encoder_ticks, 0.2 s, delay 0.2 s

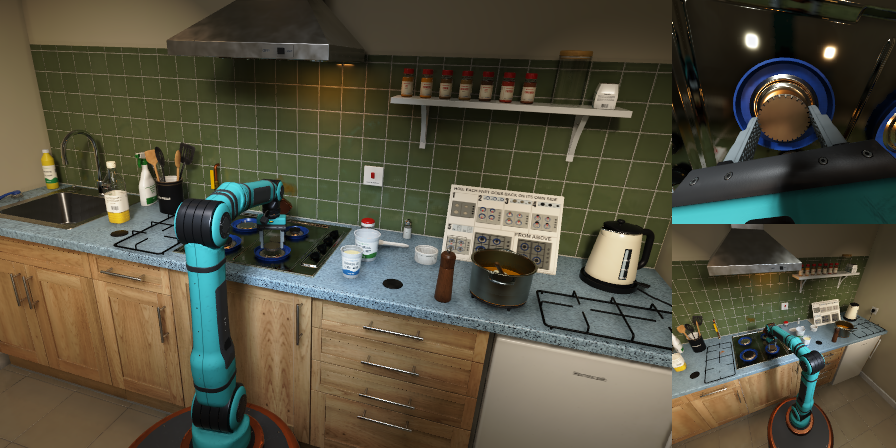R joints -27 -5 107 0 78 -13, 540 248 32, 0 0 -100, -64 77 0, 66. Base. Camera -557 -875 720, 75 56 -36, 60 -80 3
1736,1989,3266,2047,2936,1904,66,0,0,2048

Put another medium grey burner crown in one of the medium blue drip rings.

1736,1992,3283,2047,2916,1904,56,0,0,2048
